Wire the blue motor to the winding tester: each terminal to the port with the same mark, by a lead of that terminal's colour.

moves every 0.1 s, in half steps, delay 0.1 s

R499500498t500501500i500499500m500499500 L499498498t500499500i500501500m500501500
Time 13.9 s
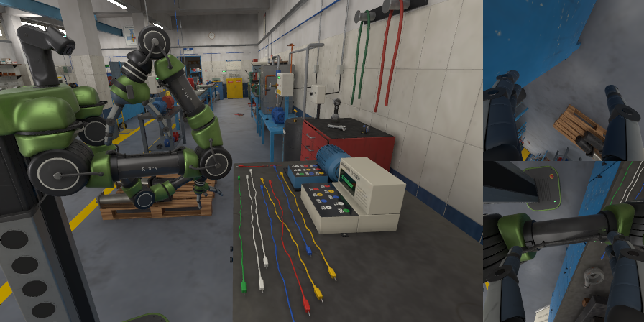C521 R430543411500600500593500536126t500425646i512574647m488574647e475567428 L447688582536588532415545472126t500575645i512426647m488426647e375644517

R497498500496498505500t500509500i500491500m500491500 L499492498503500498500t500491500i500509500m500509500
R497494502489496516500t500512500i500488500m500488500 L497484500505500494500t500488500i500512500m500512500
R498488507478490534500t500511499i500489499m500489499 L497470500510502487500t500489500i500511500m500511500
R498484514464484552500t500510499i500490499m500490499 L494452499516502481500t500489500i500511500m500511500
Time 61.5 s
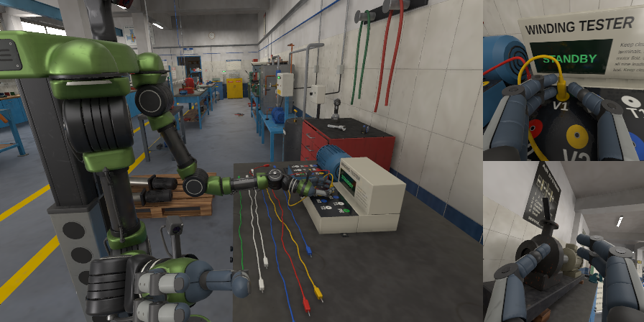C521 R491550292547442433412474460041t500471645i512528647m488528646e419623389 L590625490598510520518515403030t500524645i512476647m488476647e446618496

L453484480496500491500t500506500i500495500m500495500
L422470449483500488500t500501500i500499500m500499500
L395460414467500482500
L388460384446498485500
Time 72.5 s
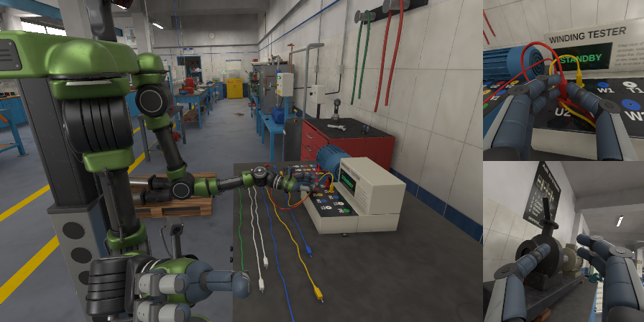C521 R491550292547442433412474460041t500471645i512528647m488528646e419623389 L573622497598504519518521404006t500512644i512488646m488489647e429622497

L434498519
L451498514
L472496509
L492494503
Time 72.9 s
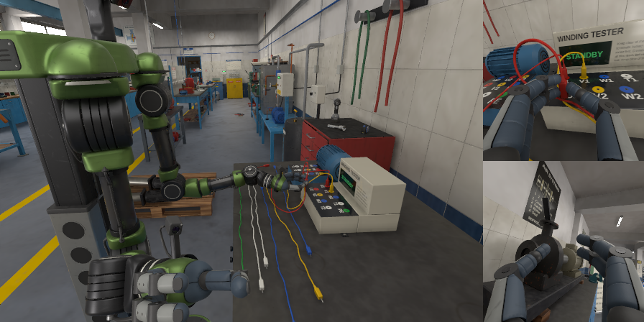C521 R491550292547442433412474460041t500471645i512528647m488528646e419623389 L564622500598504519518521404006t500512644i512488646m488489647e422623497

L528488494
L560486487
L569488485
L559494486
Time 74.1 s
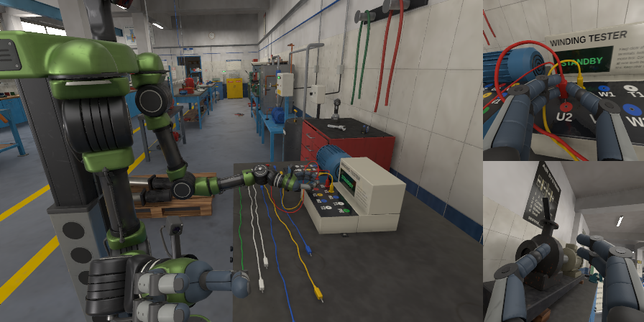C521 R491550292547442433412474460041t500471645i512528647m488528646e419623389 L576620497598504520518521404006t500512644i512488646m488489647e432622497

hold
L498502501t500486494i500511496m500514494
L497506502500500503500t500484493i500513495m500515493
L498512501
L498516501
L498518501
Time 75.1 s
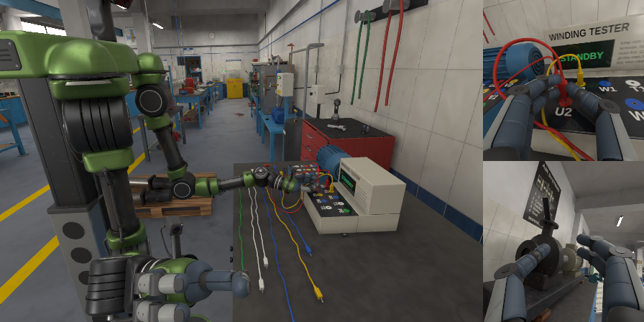C521 R491550292547442433412474460041t500471645i512528647m488528646e419623389 L576623497598505520518521404006t500512644i512488646m488489647e432621497

Lt500479489i500517492m500520490
L498504501t500477487i500519491m500521489
hold
L497506502
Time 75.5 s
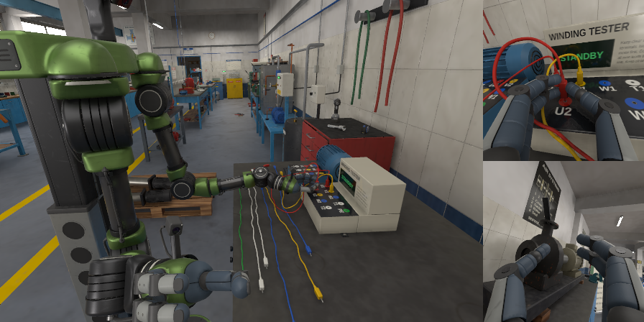C521 R491550292547442433412474460041t500471645i512528647m488528646e419623389 L576623497598505520518521404005t500511643i512488646m488489647e433621497

L497514500500500503500t500478488
L498524501501500504500
L498528501
L498530501499500506500
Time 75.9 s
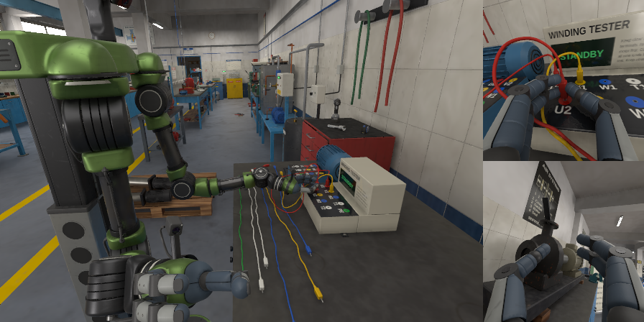C521 R491550292547442433412474460041t500471645i512528647m488528646e419623389 L576624497598505520518522404005t500511643i512488646m488489647e433621497

L498532501499500506500
L500532500
L500526500
L498524501
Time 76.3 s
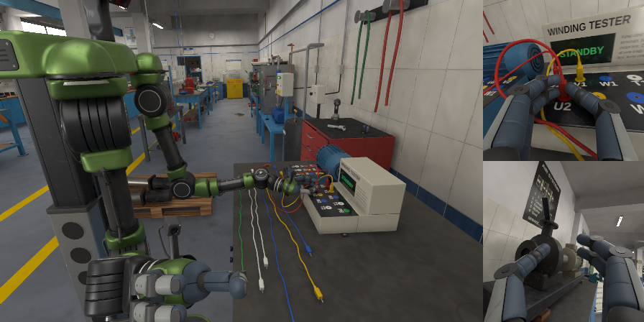C521 R490550292547442433412475460041t500471645i512528647m488528646e419623389 L576626497598505520518522404005t500511643i512488646m488489647e433621497

L498514501498500501500
L498504501497502500500
L498498501
L498494501
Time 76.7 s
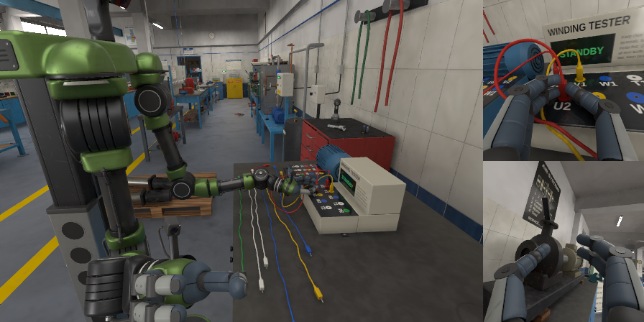C521 R490550292547442433412474460041t500471645i512528647m488528646e419623389 L576626497598505520518522404005t500511643i512488646m488489647e432622497

L498494501500500500500
hold
hold
hold
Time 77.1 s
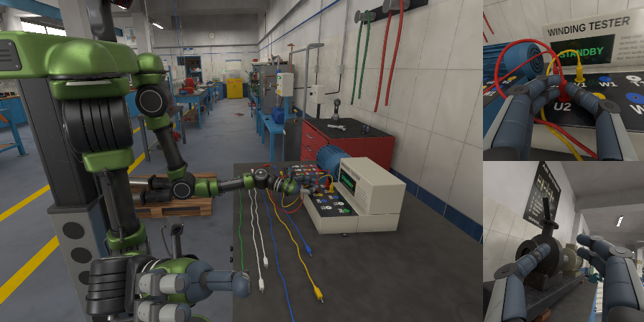C521 R491550292547442433412474460041t500471645i512528647m488528646e419623389 L576626497598505519518522404005t500511643i512488646m488489647e432622497

L498496501t500481490i500516493m500518491
L497498500t500495497i500503497m500505496
Lt500512501i500489500m500489499
L494496499t500518502i500484501m500483500
L477492492498500497500t500519503i500483502m500482501
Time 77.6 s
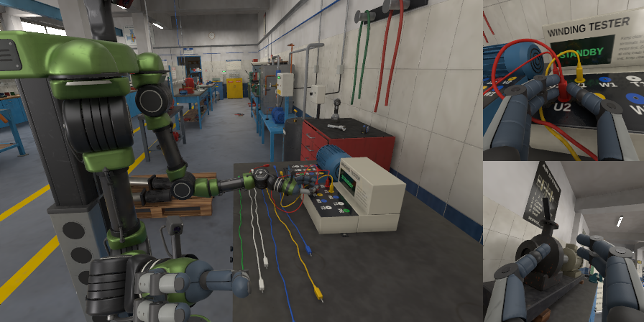C521 R491550292547442433412474460041t500471645i512528647m488528646e419623389 L576625497598505520518522404022t500520644i512480646m488481646e432622497

L454488479494500495500t500510502i500491501m500490501
L424482449484500492500t500503500i500497500
L402478413471502492500t500499500m500499500
L398480384455504494500m500501500
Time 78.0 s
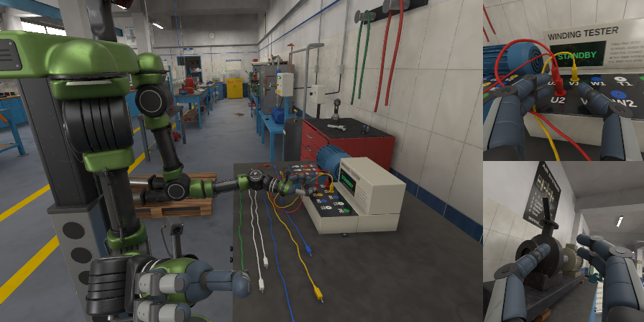C521 R491550292547442433412474460041t500471645i512528647m488528646e419623389 L567623490598503519519514403041t500530645i512472646m488471647e422623496

L405486367442506496500
L419490359431506502500
L432490356426508508500
L443488360424506512500
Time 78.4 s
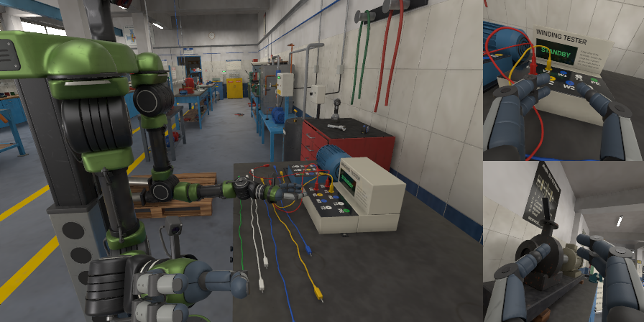C521 R491550292547442433412474461041t500471645i512528647m488528646e419623389 L554621471599507515516485402040t500529646i512472646m488472647e413623496

L449484363424506515500
L454486362423506521500
L457488357422506526500
L459490353422504533500
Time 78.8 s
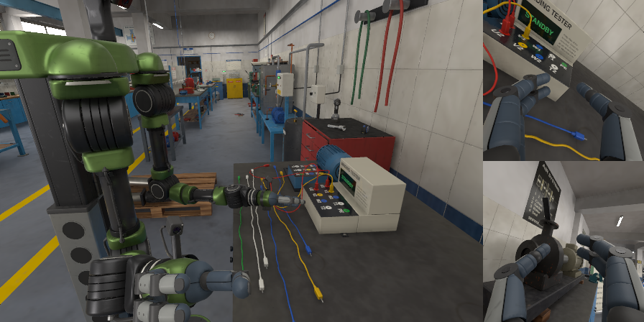C521 R491550292547442433412474460041t500471645i512528647m488528646e419623389 L546620446597523505518443419040t500529646i512472646m488472647e413623497

L460496350424502539500
L460502347428500547500
L462506346431500552500
L461508344435498557500
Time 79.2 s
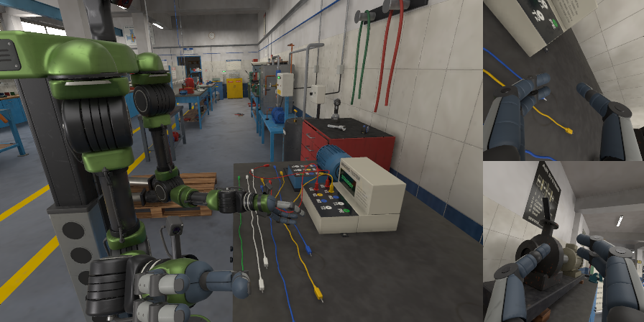C521 R491550292547442433412474460041t500471645i512528647m488528646e419623389 L540620421589544491534422448040t500529646i512472646m488472647e420623491

L461510344440496560500
L461510342445494564500
L461512342452492569500
L465516341461490572500
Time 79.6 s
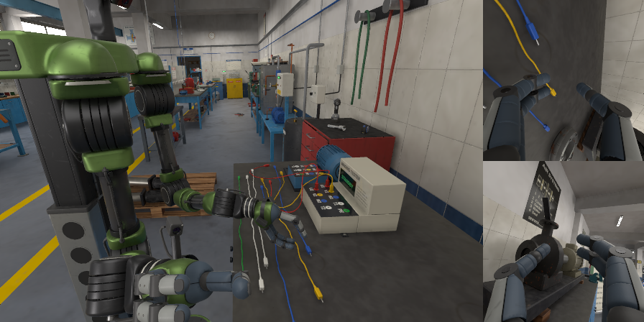C521 R491550292547442433412474460041t500471645i512528647m488528646e419623389 L535622396571566476561425474040t500529646i512472646m488472647e430620478

L469520343471486577500
L473526345483484580500
L479532348495482584500
L482540366507484580500
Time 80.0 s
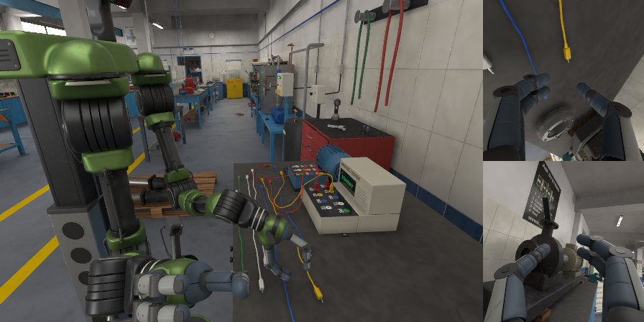C521 R491550292547442433412474460041t500471645i512528647m488528646e419623389 L530628370540587471589456489040t500529646i512472646m488472647e444609456

L485546384518486574500
L487548417521490562500
L489546448522492549500
L489538476518494534500
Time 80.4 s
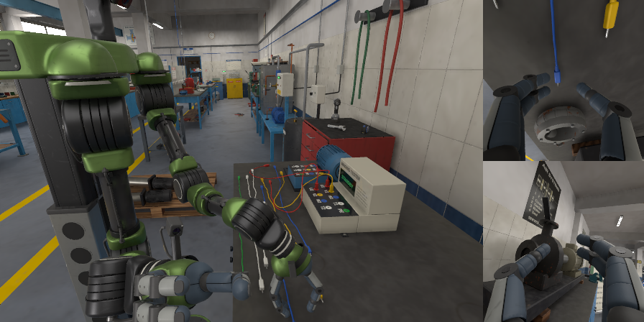C521 R491550292547442433412474460041t500471645i512528647m488528646e419623390 L528636354507598482599492493040t500529646i512472646m488472647e457589436

L492526493514496522500
L494514502
L497508502503498508500
hold
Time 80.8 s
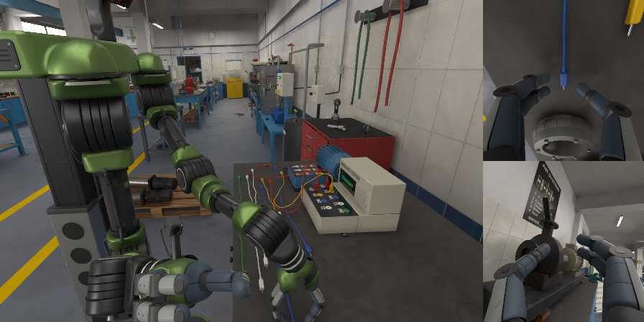C521 R491550292547442433412474460041t500471645i512528647m488528646e419623390 L527640353497599488600502494040t500529646i512472646m488472647e461581431

hold
hold
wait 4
L496496505
hold
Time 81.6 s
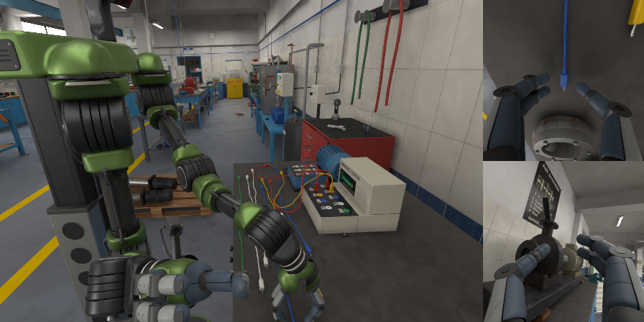C521 R491550292547442433412474460041t500471645i512528647m488528646e419623390 L527640353496599488600503495040t500529646i512472646m488472647e461580431

hold
hold
L497500502t500499500m500501500
L498512501500502497500t500495500i500504500m500505500
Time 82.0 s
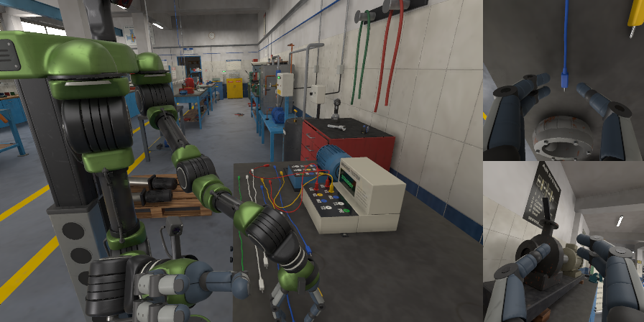C521 R491550292547442433412474460041t500471645i512528647m488528646e419623390 L527640353496599488600503495039t500529646i512472646m488472647e461580431

L500526503t500495500m500505500
L498534504t500495500i500504500m500505500
L498532504t500495500i500504500m500505500
L498522504t500495500i500504500m500505500
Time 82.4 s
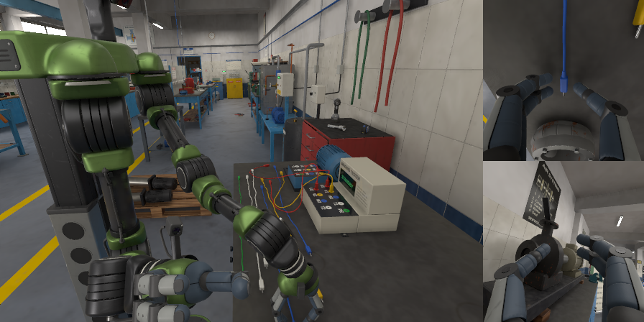C521 R491550292547442433412474460041t500471645i512528647m488528646e419623390 L527645353497599488600502494028t500522646i512476646m488478647e461580431

Lt500495500i500504500m500505500
Lt500495500i500504500m500505500
Lt500495500i500504500m500505500
Lt500495500i500504500m500505500
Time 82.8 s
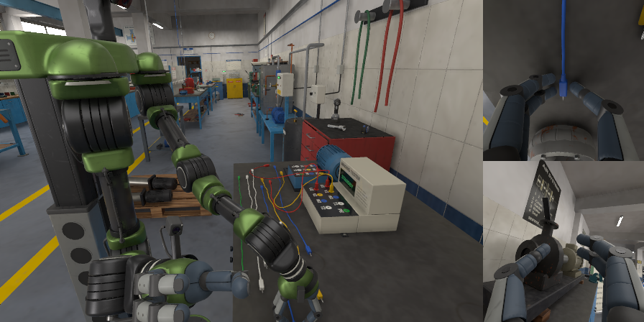C521 R491550292547442433412474460041t500471645i512528647m488528646e419623390 L527646353498599488600502494017t500517646i512481646m488484647e461580431

Lt500495500i500504500m500505500
Lt500495500i500504500m500505500
Lt500499500i500504501m500501500
L495502504i500504500
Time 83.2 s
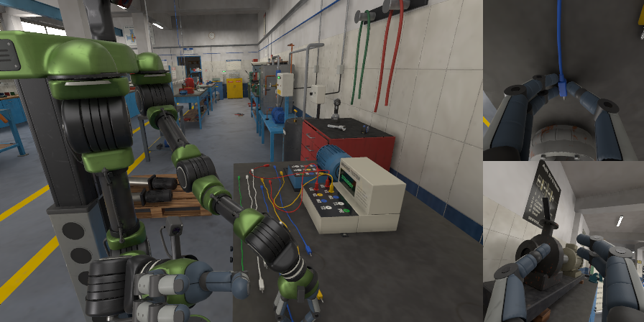C521 R491550292547442433412474460041t500471645i512528647m488528646e419623390 L527646353498599488600502494010t500513646i512484647m488487647e461580431

Lt500498499i500501500m500503499
Lt500490496i500505498m500509497
Lt500482492i500510496m500515494
Lt500478489i500515494m500518492
